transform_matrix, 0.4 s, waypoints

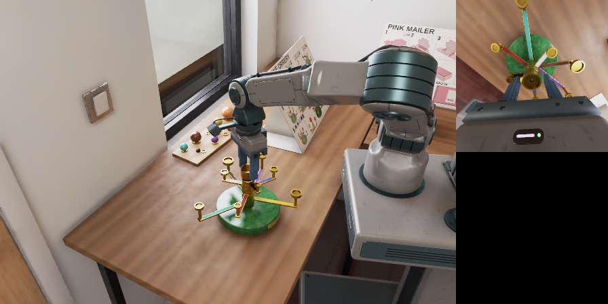R 436 69 154, 0 0 -100, 57 -82 0, 50. Base. Camera 338 831 758, 16 -80 -58, -98 -17 -3
matrix: 0.820 0.572 -0.003 0.436 0.572 -0.820 -0.001 0.069 -0.003 0.000 -1.000 0.154; gripper: 0.050
base: 0.000 0.000 0.000

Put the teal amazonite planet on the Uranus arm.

matrix: 0.811 0.585 -0.004 0.441 0.585 -0.811 -0.002 0.063 -0.004 0.000 -1.000 0.196
